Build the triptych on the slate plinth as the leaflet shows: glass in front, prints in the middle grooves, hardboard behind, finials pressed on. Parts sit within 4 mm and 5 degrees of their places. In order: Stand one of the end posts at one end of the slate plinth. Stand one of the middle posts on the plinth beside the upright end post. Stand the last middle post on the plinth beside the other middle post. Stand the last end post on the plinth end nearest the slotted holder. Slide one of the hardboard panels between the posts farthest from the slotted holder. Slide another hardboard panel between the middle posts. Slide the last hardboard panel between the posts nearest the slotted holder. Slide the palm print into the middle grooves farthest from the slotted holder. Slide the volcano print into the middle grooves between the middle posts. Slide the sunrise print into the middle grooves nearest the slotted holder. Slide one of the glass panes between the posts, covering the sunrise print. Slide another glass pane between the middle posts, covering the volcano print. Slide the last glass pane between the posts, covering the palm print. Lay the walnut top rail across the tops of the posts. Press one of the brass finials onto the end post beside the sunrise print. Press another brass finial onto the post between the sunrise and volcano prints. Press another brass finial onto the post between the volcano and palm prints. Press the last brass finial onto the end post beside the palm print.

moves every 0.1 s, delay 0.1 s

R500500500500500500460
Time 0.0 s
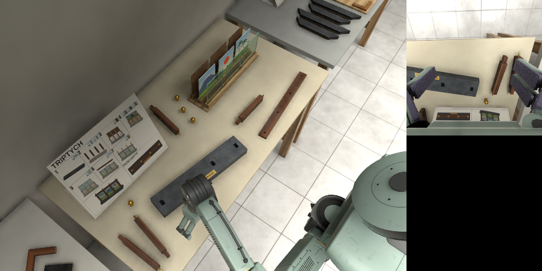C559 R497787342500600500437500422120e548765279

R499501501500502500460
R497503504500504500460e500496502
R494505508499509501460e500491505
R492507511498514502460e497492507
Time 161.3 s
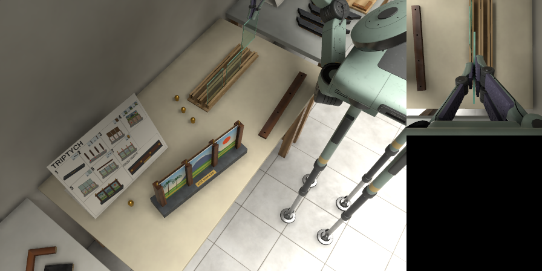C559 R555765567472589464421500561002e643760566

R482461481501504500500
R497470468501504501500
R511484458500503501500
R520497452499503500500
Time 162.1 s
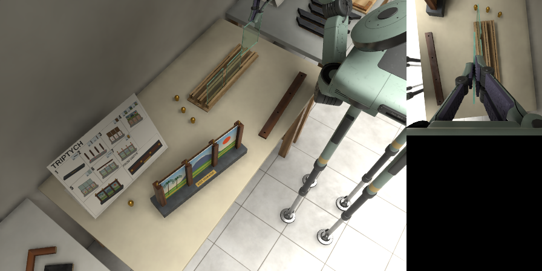C559 R555750539468589468427499569002e645752561

R511507476500501499500
R506504488
R502502496
hold
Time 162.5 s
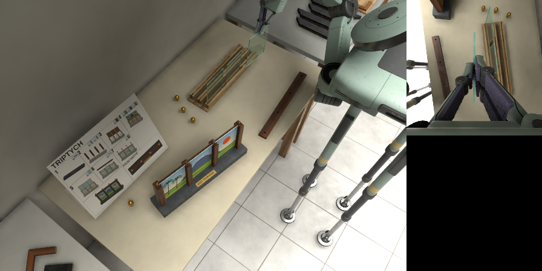C559 R560753528469590468429500570002e650752561

hold
hold
B499503500
B498507500
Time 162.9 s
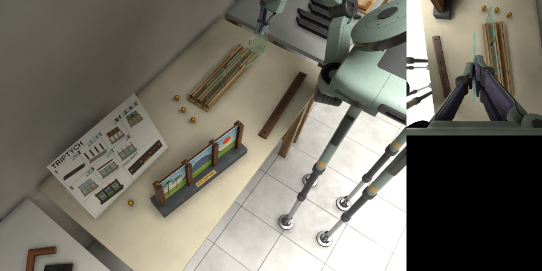C559 R560753528469589468429500570002e650752561

R500499499 B497513500
B497518500
B496523500
B494527500
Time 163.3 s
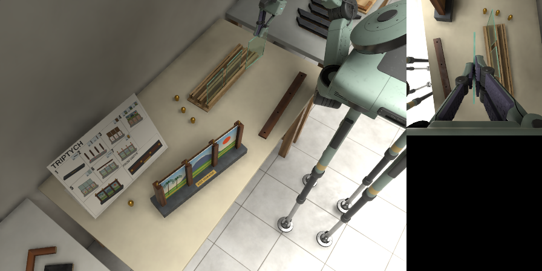C559 R558753524469589468429500570002e649752557

B493531500
B492535500
B492538500
B491542500
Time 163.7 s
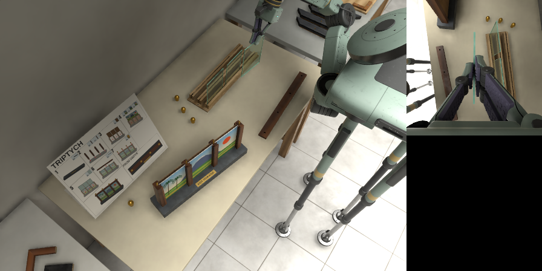C559 R553753512469589468429500570002e643752545

B491544499
B491545499
B491545500
B490546500
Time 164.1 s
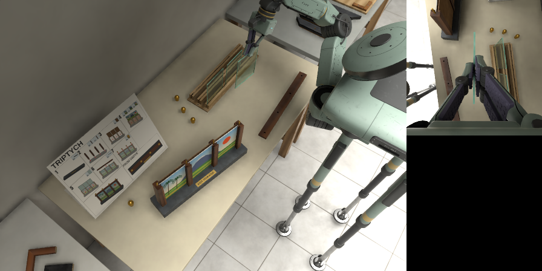C559 R546753496469589468429500570002e636752529

B490545500
B490545500
B491542500
B492540500
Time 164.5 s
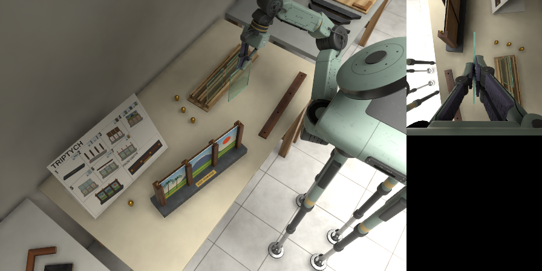C559 R538753479469589468429500570002e628752511

B492538500
B493535500
B494530500
B495526499
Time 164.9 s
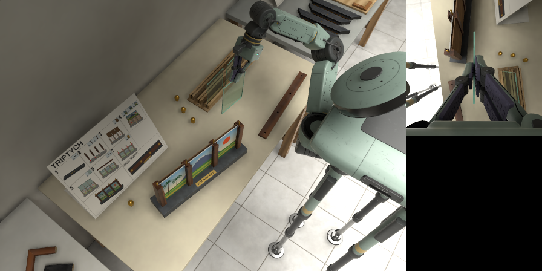C559 R531753464469590468429500570002e621752497

B495521499
B496516500
B497511500
B499506500
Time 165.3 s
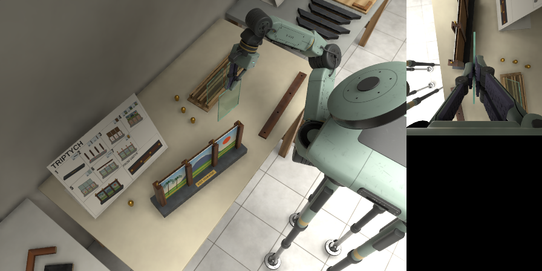C559 R527753456469589468429500570002e618752489

hold
hold
hold
hold
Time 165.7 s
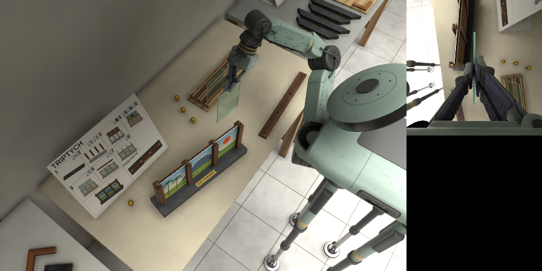C559 R527753455469589468429500570002e617752487

R499500500
R493502504
R486503507
R475502504499501501500e475505507
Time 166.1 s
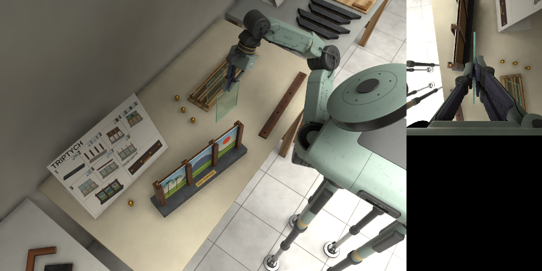C559 R525754456469589468429500571002e616752487

R469499495e468504506
R475491479499502501500e471496500
R487482463500502501500e475492496
R500476454500503502500e481491495
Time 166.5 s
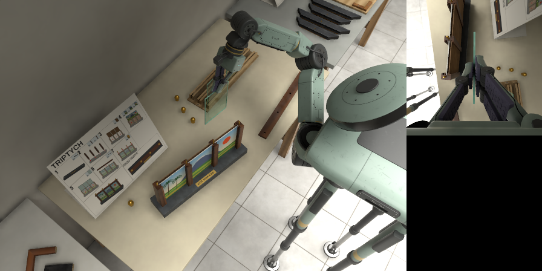C559 R514752451468589467430501572002e605753489

R508476452499503502500e483494496
R517478455498503502500e493493495
R524482462498502502500
R528490477498502501500
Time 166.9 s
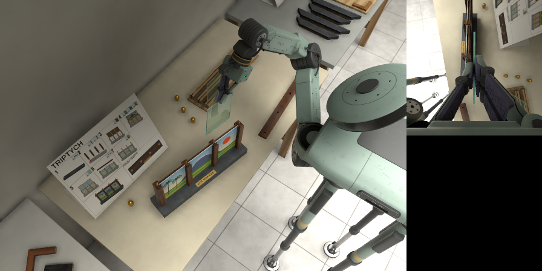C559 R519743432463588468434499575002e599749487

R527500492499501501500
R519510502499501500500
R510515505
R503513503
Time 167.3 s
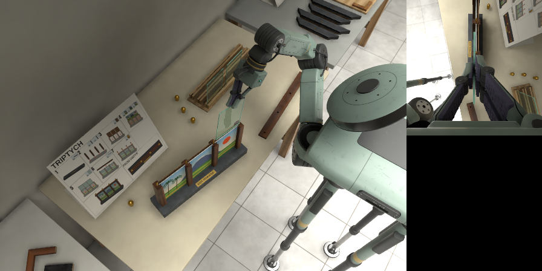C559 R528743429461587468435499576002e605750487

R500509501
hold
hold
hold
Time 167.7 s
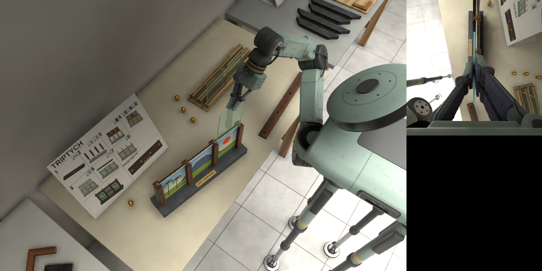C559 R528747429462587468435500576002e607753489

hold
R501500501
hold
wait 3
R499502500499500501500
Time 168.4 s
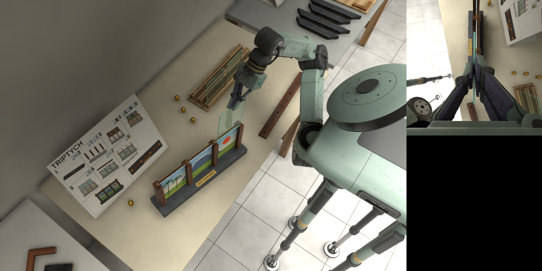C559 R528747429462587468435500576002e607753489

R499504499
R499505499
R500505500
R501504501
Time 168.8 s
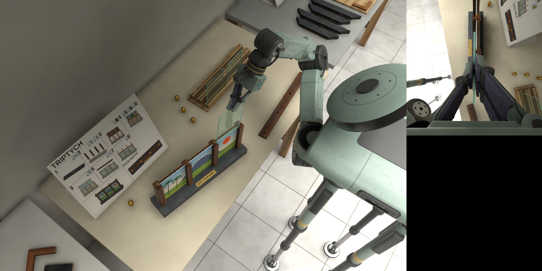C559 R528748429461586467435500576002e607754490

R502502502
R502503501
R501505500
R500506500
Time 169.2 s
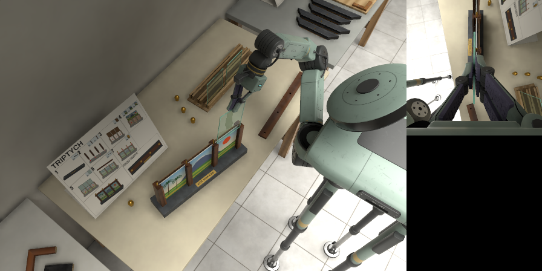C559 R529750430461586467435500576002e608755490

R500505500
R500503500
hold
hold
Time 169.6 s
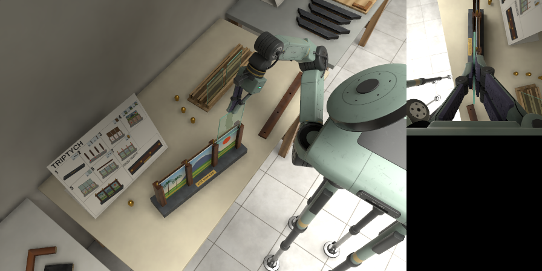C559 R529752429461586467435500576002e608757491

R498506498501500499500
R497514497502500497500
R495526496503500497500
R495536496503500497500
R497542498
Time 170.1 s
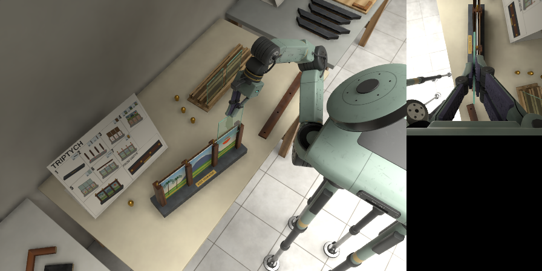C559 R527758428464588469435500576002e607757491

R500544500
R501543500
R501539500
R500529500
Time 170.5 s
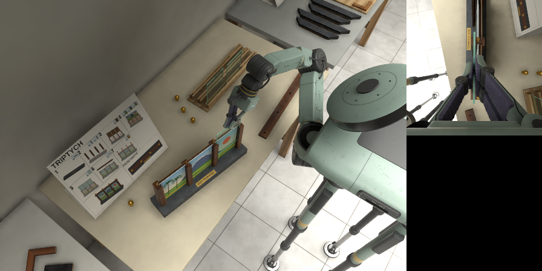C559 R527776428465589471435500576002e610765495

R501521500
R500512501
R500507500
R500502500
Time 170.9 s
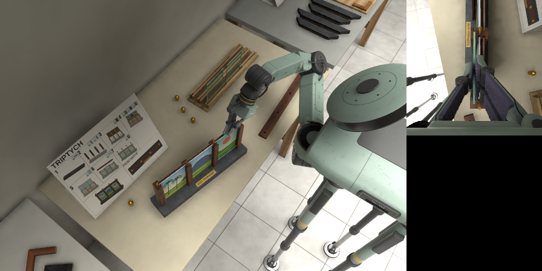C559 R527786428465589471435500576002e611771496

hold
hold
R500500500500500500510
R500500500500500500507
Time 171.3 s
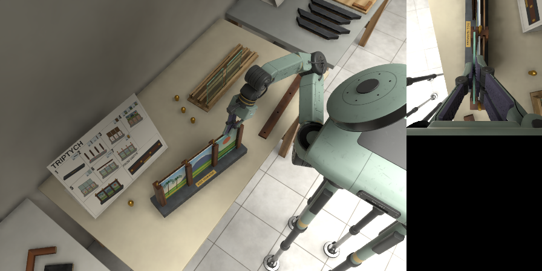C559 R527786428465589471435500576002e611771496

hold
hold
R500498500
R500492500
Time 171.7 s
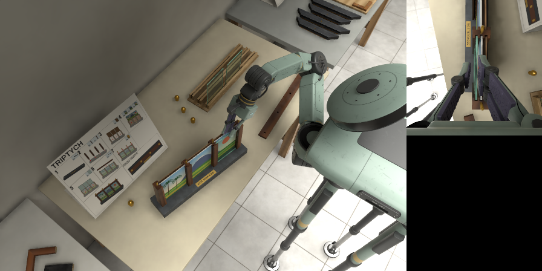C559 R527786428465589471435500576012e611771496

R495486502
R487482506
R475485511500499499507
R464492517499498499500
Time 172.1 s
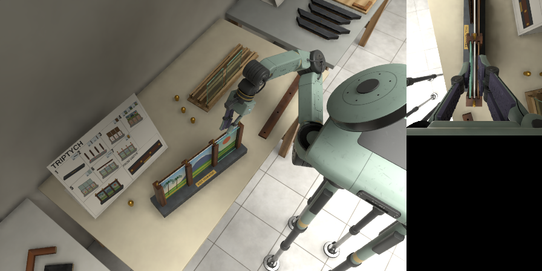C559 R523780429465589471435500576013e609768496

R455498521499498499500
R452500524499498499500
R451501525500498499500
R452501527500498499500
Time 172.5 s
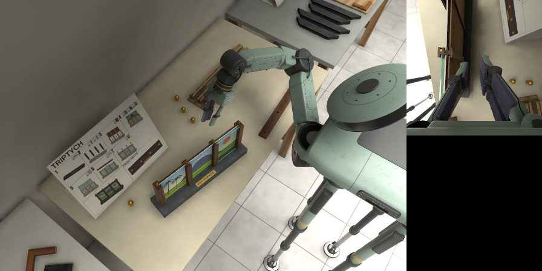C559 R505779438469589468432503574020e597767495

R453502530500497500500
R456502532499497500500
R459502537499497500500
R465503541499497500500
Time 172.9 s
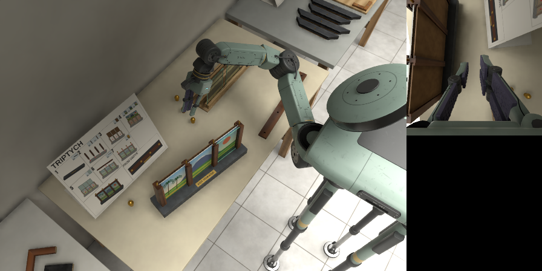C559 R486780451472589465429505570020e582768494

R475504546500497500500
R484505551499497500500
R494506553499497500500
R504508553500498501500
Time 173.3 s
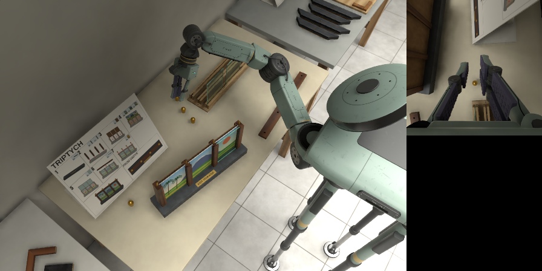C559 R477781470475589462426507567020e573770492

R512508552501498501500
R519508551501498501500
R524508550500498501500
R528508547500498501500
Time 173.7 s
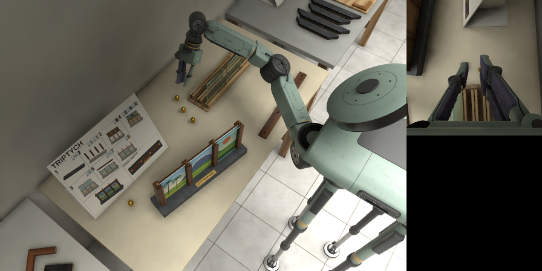C559 R483785491475589461424506564020e574773493

R531507544e523497505
R535506542501499501500e527493505
R537504540502499501500e528496504
R540505538502499501500e527500505
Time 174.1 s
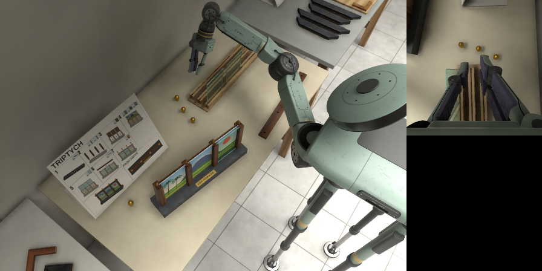C559 R496787509474588461422505563020e583773495

R542505536e528495503
R545504533501499501500e529494503
R546501531
R547501529501499501500
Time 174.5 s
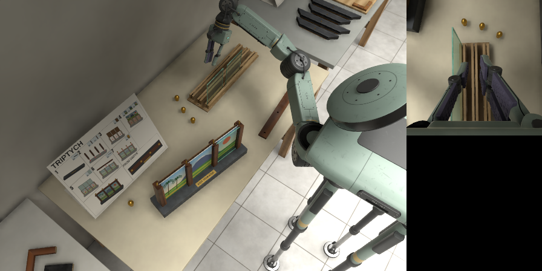C559 R513789523473589462421503562020e595771497

R546501527502499500500e526496499
R546501525502499500500e527492497
R540500521e521493497
R530501516e514497498
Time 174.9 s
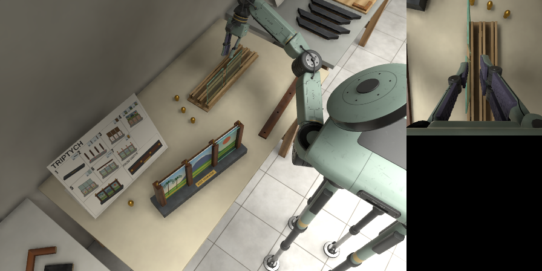C559 R532789534473589464421500561020e606770497

R516501509500499500500
hold
R502500501
hold
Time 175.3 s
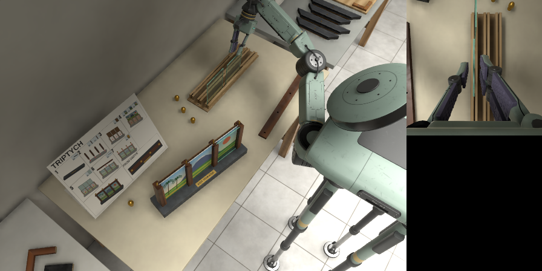C559 R539790537473589463420500560020e610770496

hold
R499505500
R499510500501500500500
R499516500
R499519500
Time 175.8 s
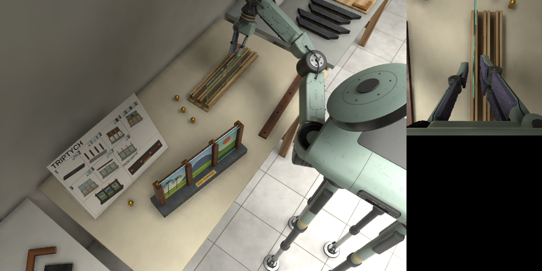C559 R538792537473589464420500560020e611771497

R500517500
R500510500
R500504500
R500501500
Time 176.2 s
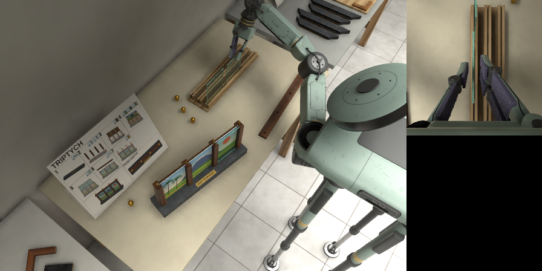C559 R538798537473589464420500560020e613774497

hold
R500500500500500500480
hold
hold
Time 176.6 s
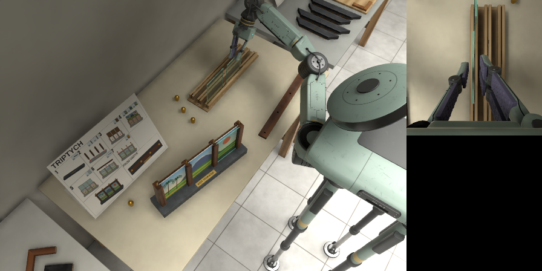C559 R538798537473589464420500560016e613774497

hold
hold
hold
hold
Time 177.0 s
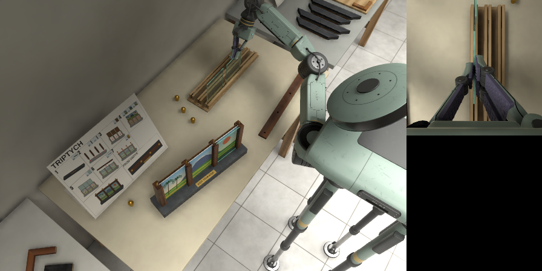C559 R538798537473589464420500560002e613774497

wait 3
R500496500
R500491500
R499481500
R495474500
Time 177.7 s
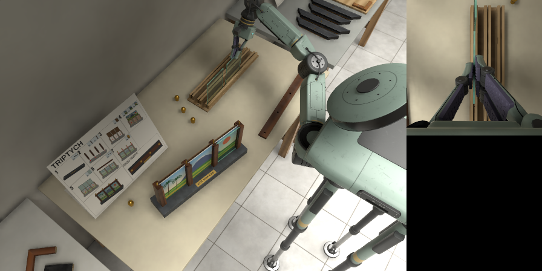C559 R538797537473589464420500560002e613773497

R484474499500501499500
R470480498
R457489496501502498500
R449497494
